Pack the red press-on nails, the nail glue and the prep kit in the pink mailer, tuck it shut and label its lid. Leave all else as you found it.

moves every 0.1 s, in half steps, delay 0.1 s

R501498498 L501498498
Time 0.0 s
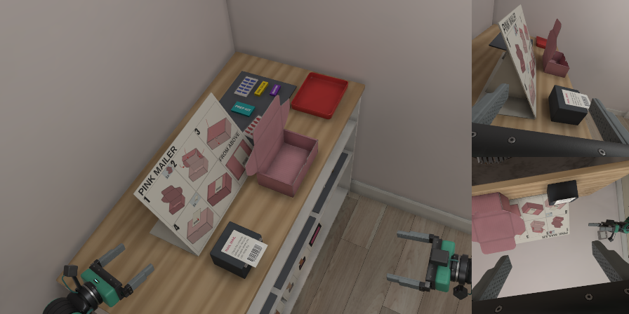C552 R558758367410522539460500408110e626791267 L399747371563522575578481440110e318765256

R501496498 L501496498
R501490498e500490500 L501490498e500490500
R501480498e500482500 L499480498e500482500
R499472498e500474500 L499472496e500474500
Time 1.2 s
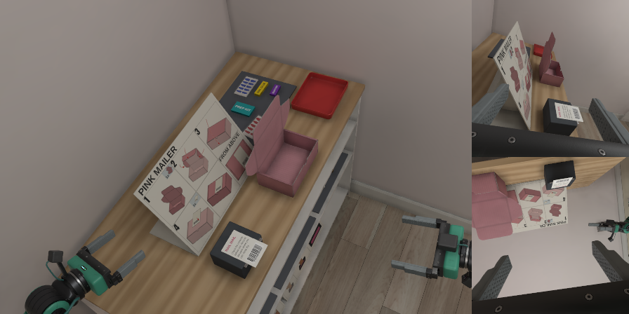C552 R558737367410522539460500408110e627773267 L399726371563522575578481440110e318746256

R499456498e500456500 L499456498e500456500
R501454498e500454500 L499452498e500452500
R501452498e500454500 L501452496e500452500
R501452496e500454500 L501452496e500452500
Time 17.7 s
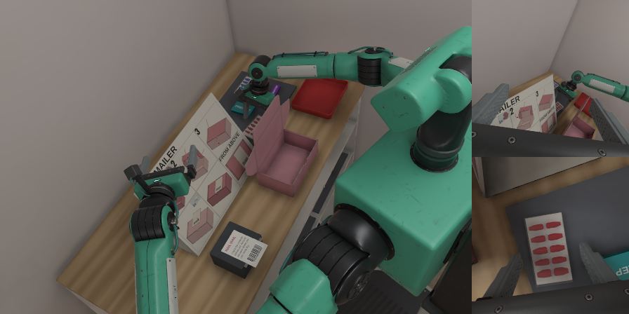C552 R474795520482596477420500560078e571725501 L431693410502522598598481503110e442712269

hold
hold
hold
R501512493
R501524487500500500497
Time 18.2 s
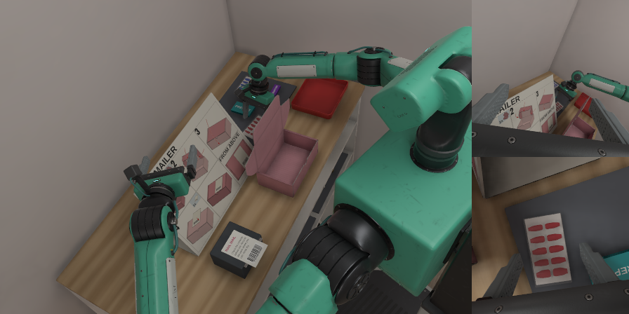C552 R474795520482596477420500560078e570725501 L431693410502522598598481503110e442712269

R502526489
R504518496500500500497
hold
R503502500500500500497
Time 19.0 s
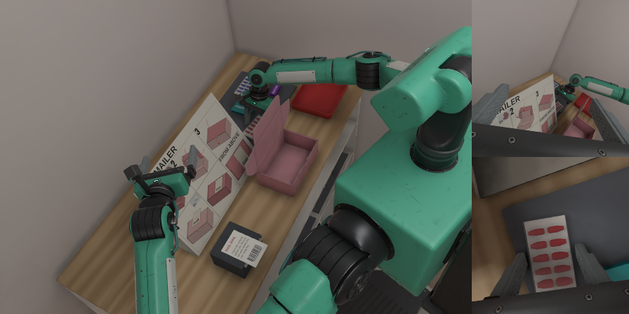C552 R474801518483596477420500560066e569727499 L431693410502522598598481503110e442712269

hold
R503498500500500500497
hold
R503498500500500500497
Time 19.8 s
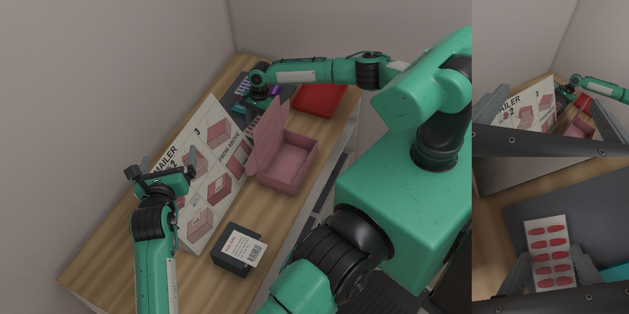C552 R474801518482596477420500560055e569727499 L431693410502522598598481503110e442712269

hold
R503498500500500500500
hold
hold
hold
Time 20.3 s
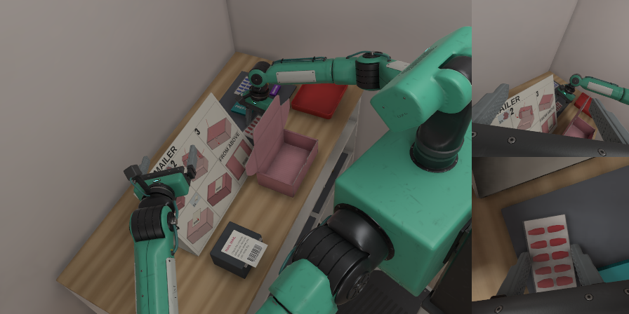C552 R474801518483596477420500560055e569727499 L431693410502522598598481503110e442712269

hold
R504500498
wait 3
R503466500
R503434500
R501414501
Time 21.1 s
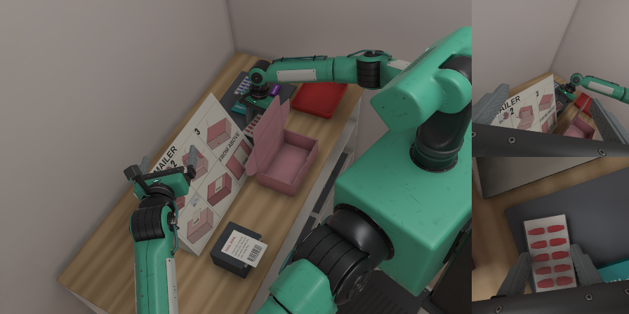C552 R474794519482596477420500560055e571725501 L431694410502522598598481503110e441712269

R506414500e510462519
R507404504500504500500e514454523
R509396508499510501500
R512388513499512501500
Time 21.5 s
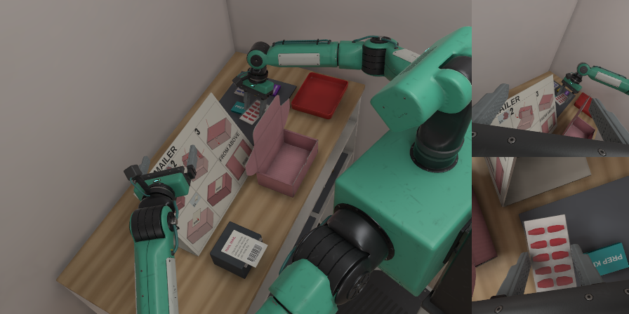C552 R475778519482596478422500562055e574719505 L431694410502522598598481503110e442712269

R514386515500512500500
R512386513500512500500
R513388512499512499500e506446514
R514396505499512499500
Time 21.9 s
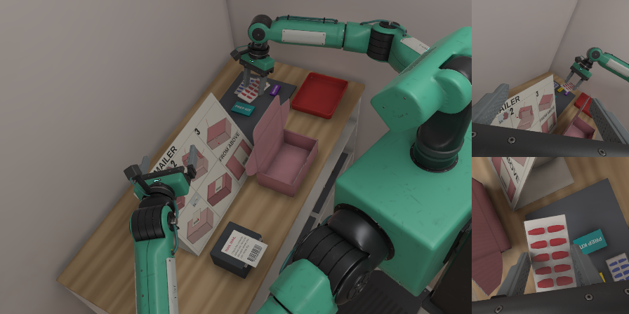C552 R477754522480596480428499569055e578709509 L431693410502522598598481503110e441712269

R517404496500514500500
R522422482499518501500
R524438467499522501500
R527456454500528500500
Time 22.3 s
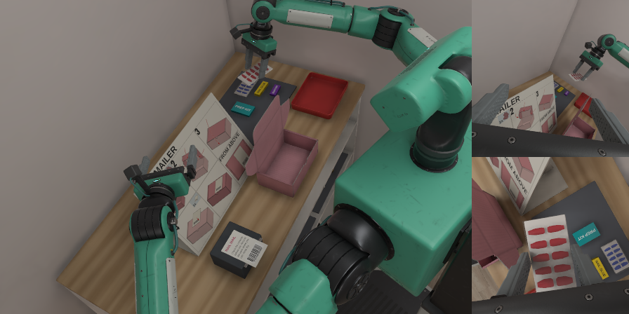C552 R480736520477596482436500577055e582701512 L431693410502522598598481503110e441712269

R527468446500534500500
R529482435497538500500e536494508
R531490426497540500500e537498506
R532496422500538500500
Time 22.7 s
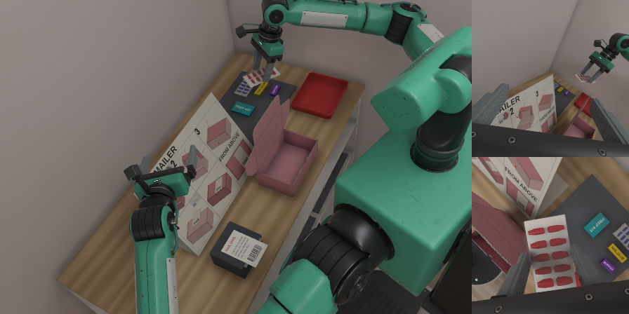C552 R486730508473596488458500591055e590699514 L431693410502522598598481503110e442712269

R533498417500538500500
R535498416497538500500
R533500417497540500500
R535500416499540499500
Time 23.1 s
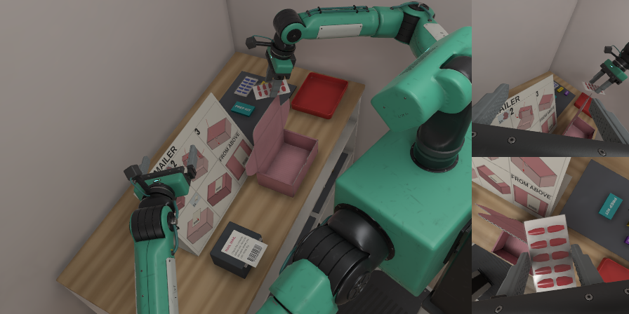C552 R492730491471596496485499599055e596700515 L431693410502522598598481503110e441712269

R535500416499538499500
R533500417497538500500
R532504422497540500500
R528512432499540499500e471502496
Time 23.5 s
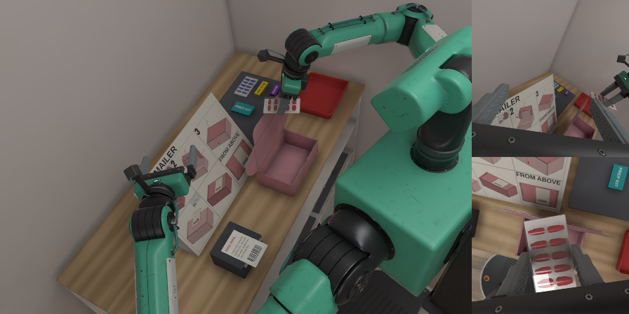C552 R499730474471596504514500599055e595701515 L431693410502522598598481503110e441712269

R522526442500538500500e468508493
R516544455500528500500e477522493
R509566468499520499500
R501586487499516499500
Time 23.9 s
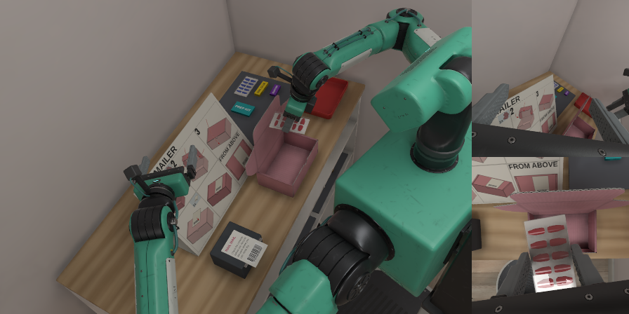C552 R503737462473596512537499593055e589703513 L431693410502522598598481503110e441712269

R493600502499514501500
R491608508499512501500
R492604509500512500500
R496564504
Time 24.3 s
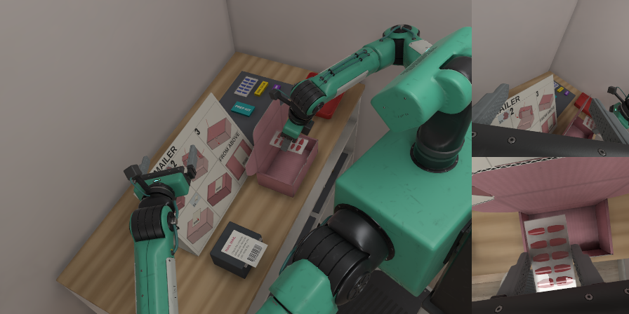C552 R501759462474596513547500588055e590715511 L431693410502522598598481503110e441712269

hold
hold
R503496500
R501504501e499496501
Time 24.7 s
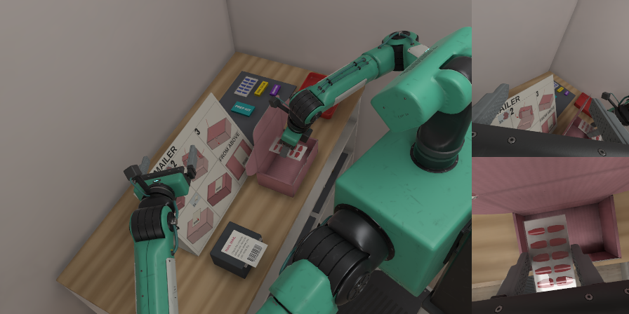C552 R501765463475596514548500588055e590720509 L431693410502522598598481503110e441712269

R496534504e498508496
R489568506
R486588506
R489588506
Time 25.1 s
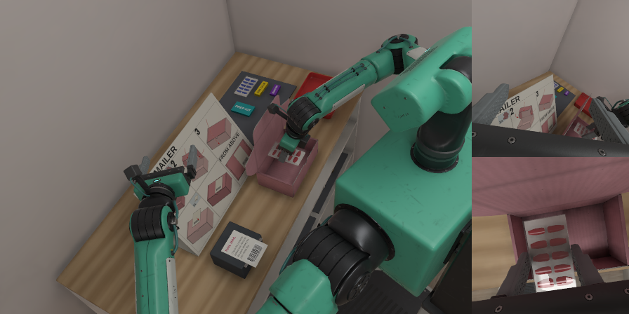C552 R499775464475596514548500588055e590722508 L431693410502522598598481503110e441712269

R492584506
R493578505e499530486
R497572503
R499564501
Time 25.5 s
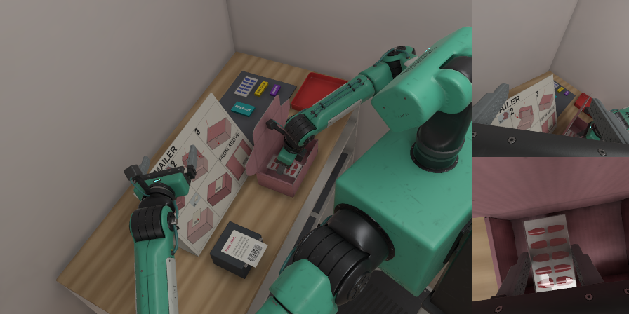C552 R496794465475596514548500588055e590731504 L431693410502522598598481503110e441712269

R500548500
R501530501501500501513
R503514500
hold
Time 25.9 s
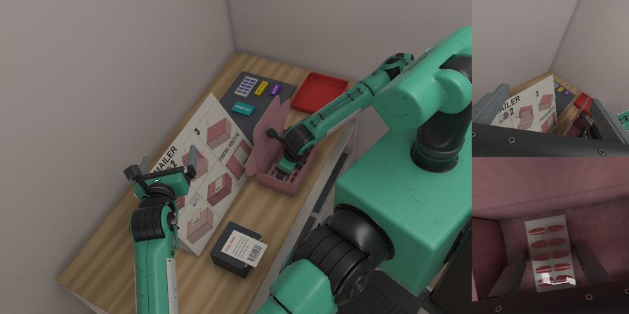C552 R496802465474596515548499588068e590735502 L431693410502522598598481503110e441712269

hold
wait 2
R506466500
R507432498e498468517
R507416495
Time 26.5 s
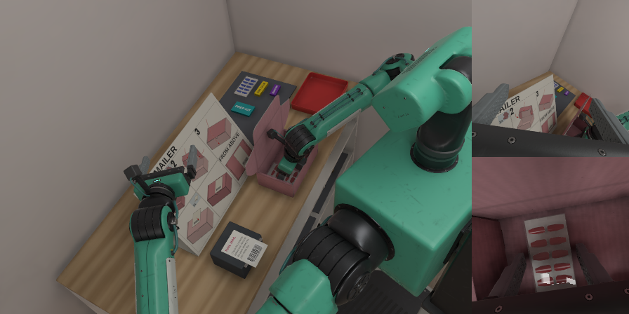C552 R497798465474596515548499588068e591732504 L431693410502522598598481503110e441712269

R507416495
R510408495
R511398494
R514392494e491448519
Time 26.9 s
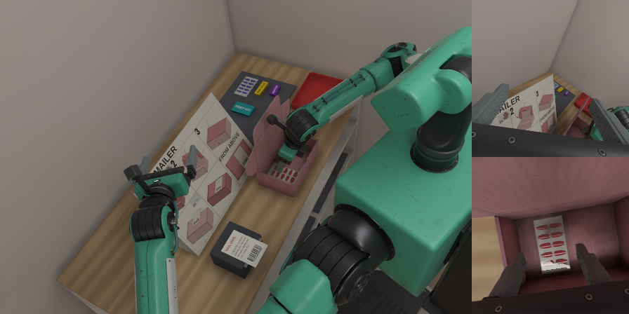C552 R498782464474595515548500588068e590727506 L431693410502522598598481503110e441712269

R514388494e488442519
R514388494
R514388494
R513392498
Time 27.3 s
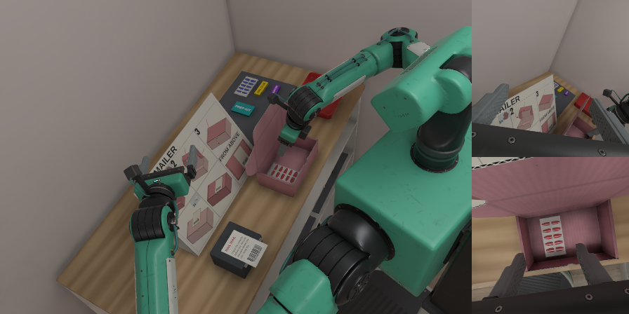C552 R500758463474595515548499588068e588716510 L431693410502522598598481503110e441712269

R510396504
R508414521
R504430541500500500504e516456512
R500450564
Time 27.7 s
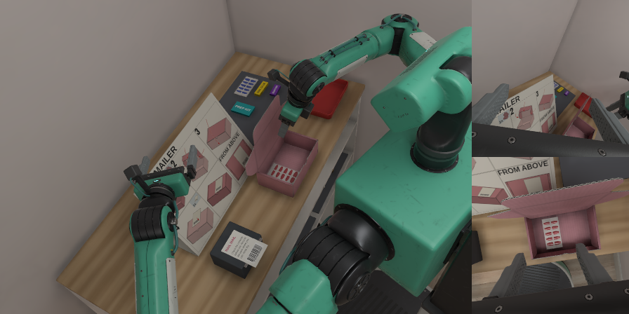C552 R502736465474596515548499588068e588703513 L431693410502522598598481503110e441712269

R496468580499502501504
R494484597
R492494608501500501504
R490498614
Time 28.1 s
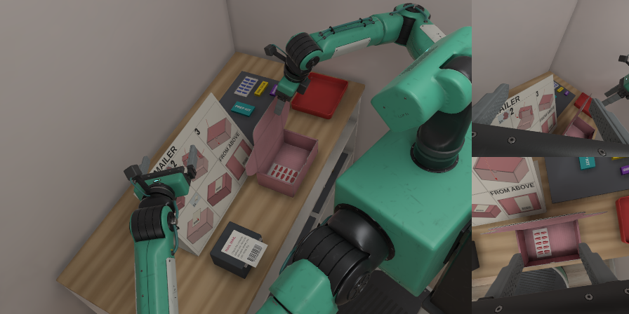C552 R500730480474596514549500587075e594700515 L431693410502522598598481503110e441712269

R490498611501500501503
R491498612501502501500
R491498612501502501503e511490502
R490498611
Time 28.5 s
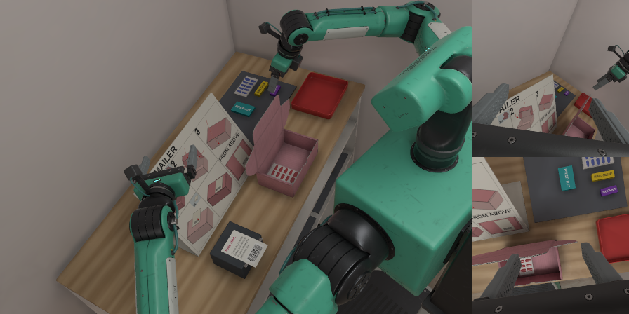C552 R497730504474595515549500587082e600700515 L431693410502522598598481503110e442712269

R490498614501500501504
R490498611
R490498611501502501503
R490498611
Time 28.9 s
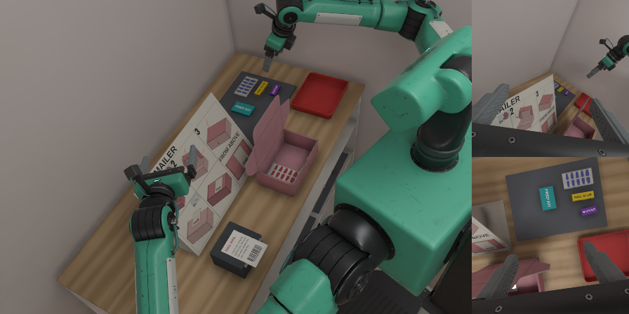C552 R494730528474595514549500587089e600698515 L431693410502522598598481503110e442712269

R489500608501500501504
R490512598e463492497
R489526584
R493542566503502500500
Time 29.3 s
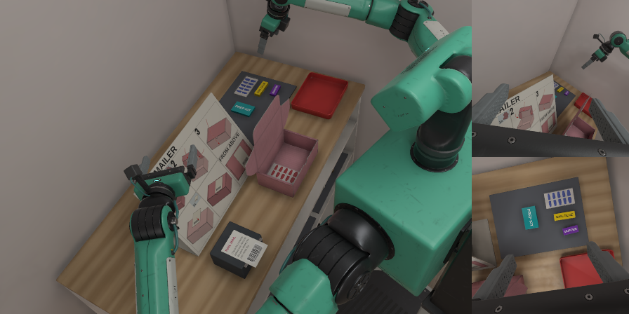C552 R492731551473595514549501587096e594697515 L431693410502522598598481503110e442712269

R495558551
R496576534
R496592520
R498604509
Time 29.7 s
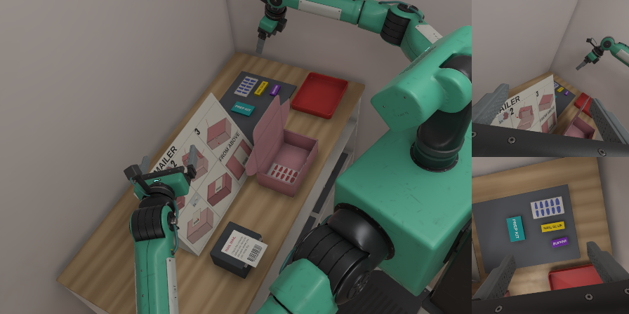C552 R490745563474595515550500587096e588703513 L431693410502522598598481503110e442712269

R500608503e491544489
R500610500e491542486
R499608501501502501500
R493606505
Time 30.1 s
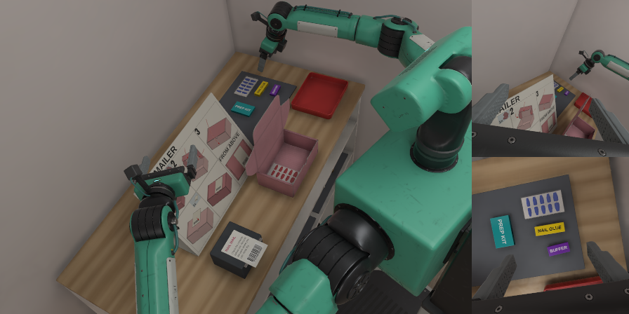C552 R489766564473595515550500587096e586710511 L431694410502522598598481503110e442712269

R486598509
R478592513
R474582514
R484548509
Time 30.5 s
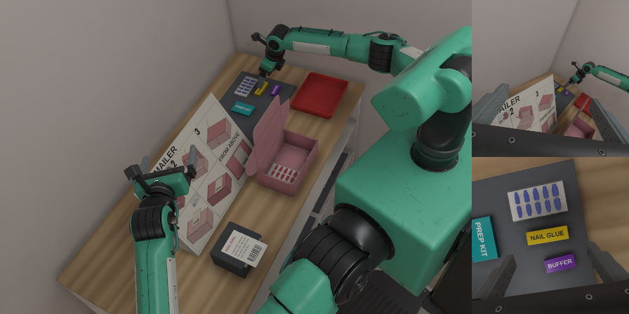C552 R485790567473595516550500587096e573721504 L431693410502522598598481503110e442712269

R496514502
hold
hold
hold
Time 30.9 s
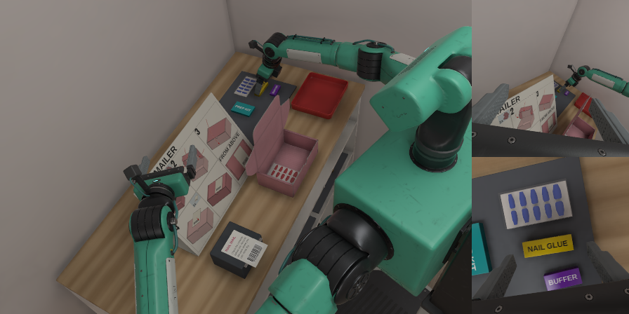C552 R484794567473595516550500586096e571721503 L431693410502522598598481503110e442712269

hold
hold
R501496499
hold
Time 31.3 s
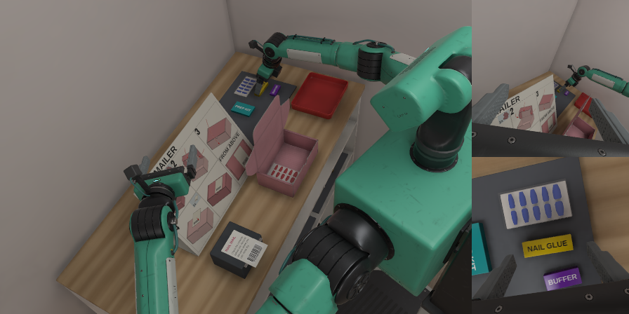C552 R483794567473595516550500586096e571721503 L431693410502522598598481503110e442712269

hold
hold
R492514503
R482530508500498500497
R483532504
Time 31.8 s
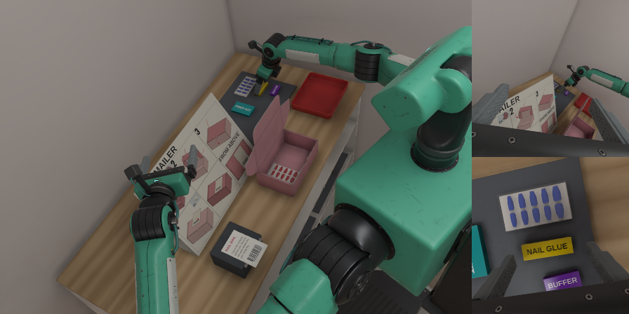C552 R482796568473595516550500587096e568721502 L431693410502522598598481503110e442712269

R493524499
R503514497501502501497
hold
R510498498500500500497
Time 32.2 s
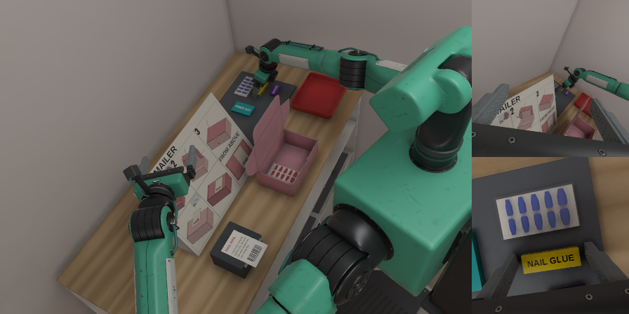C552 R480801569473595516550500587090e557721495 L431694410502522598598481503110e442712269

hold
R503496497500500500497
R504498496
R504498496500500500497
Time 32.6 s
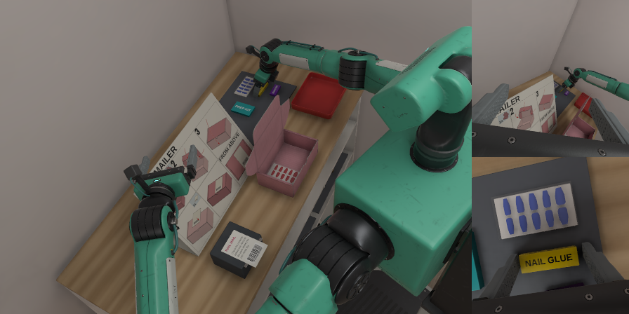C552 R480801569473595516550500587084e556721495 L431693410502522598598481503110e442712269

hold
R505498497501500501497
hold
R505498497500500500497
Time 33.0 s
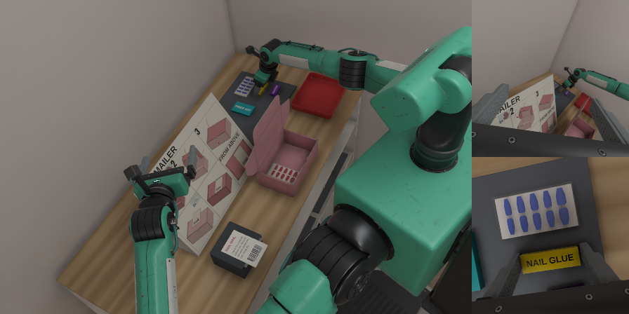C552 R480801569473595516550499587078e556721495 L431694410502522598598481503110e442712269

hold
R504498496500500500497
hold
hold
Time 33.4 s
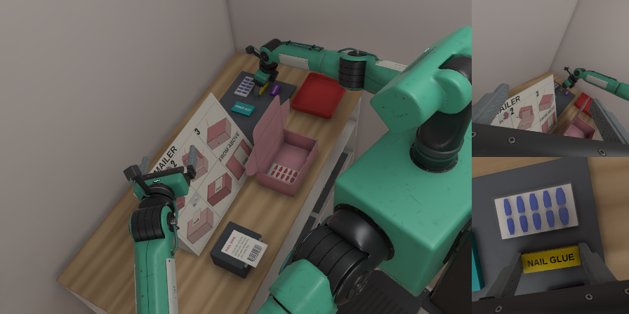C552 R480801569473595516550499587074e556721495 L431694410502522598598481503110e442712269

hold
R505498497500500500497
hold
hold
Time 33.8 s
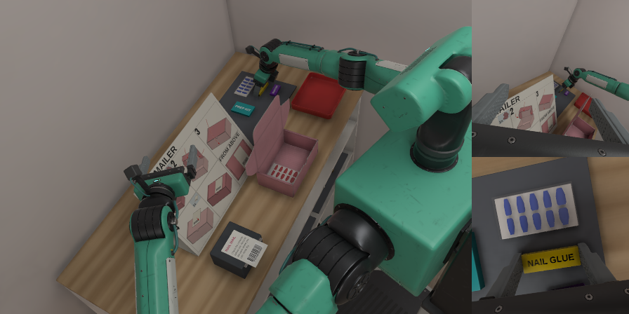C552 R480801569473595516550499587073e556721495 L431693410502522598598481503110e442712269

hold
R505464497
R505432497
R510414498
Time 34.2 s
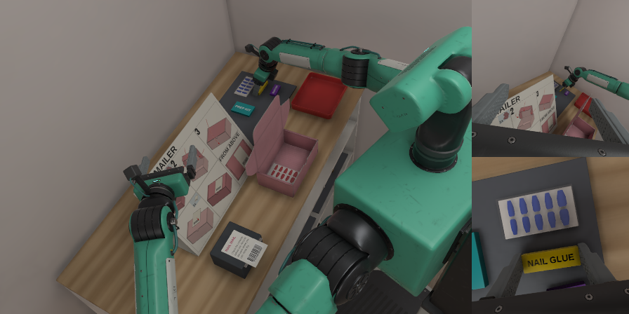C552 R480797569473595516550499587073e558721497 L431694410502522598598481503110e442712269

R508416494e542468532
R508404494e540460530
R512396492e541458529
R516392491e540460525
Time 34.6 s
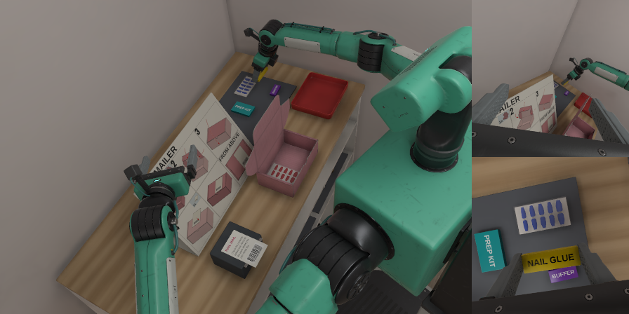C552 R481778568473595516550499587073e571715505 L431693410502522598598481503110e442712269

R521390489e537458522
R521388489e532456518
R521388489e526456515
R517396483499498501500e521462513
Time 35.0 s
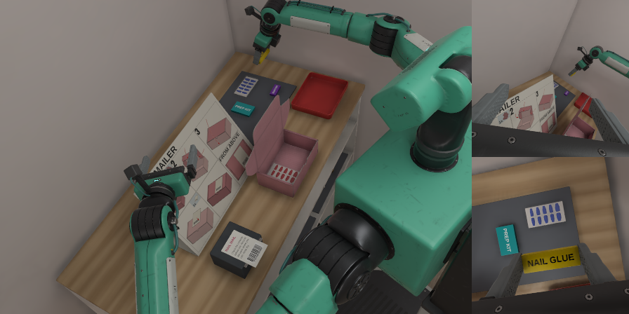C552 R485755566473595517550499587073e581706511 L431693410502522598598481503110e442712269

R517402478e522462511
R518418465
R518432452
R517448435
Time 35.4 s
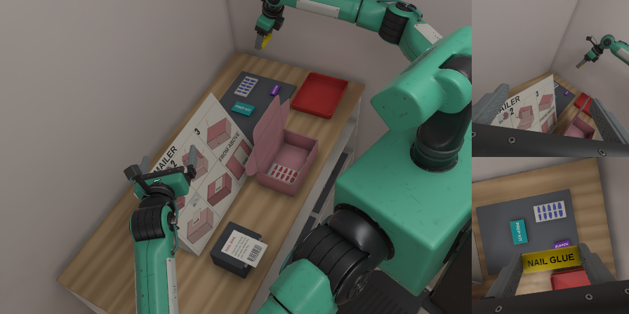C552 R488737560472595516549500587073e587698514 L431693410502522598598481503110e441712269

R515462423
R514478408
R514490397e530506502
R513498392e526506501
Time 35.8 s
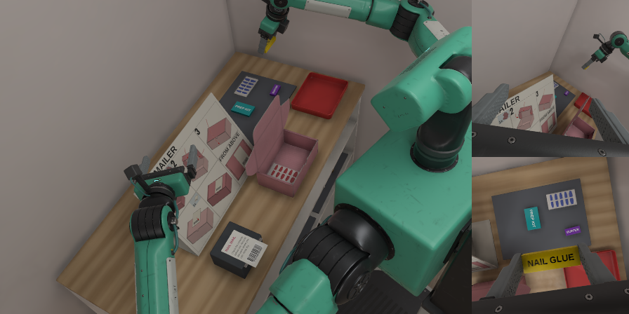C552 R492729541472595516549499587073e597697515 L431693410502522598598481503110e441712269

R513500389e518508500
R513500389e513506501
R512502387
R513500389497498500500
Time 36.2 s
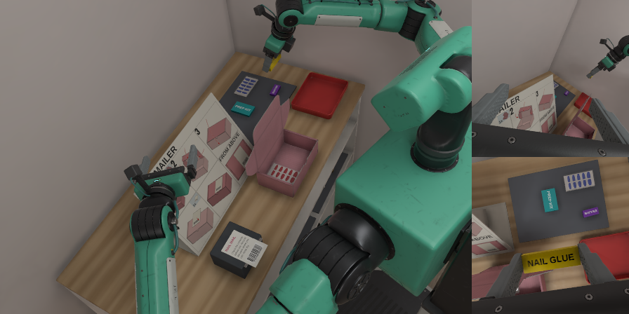C552 R494730520472595516549499587073e600698515 L431694410502522598598481503110e442712269

R513500389
R513500389
R512500387
R513500386
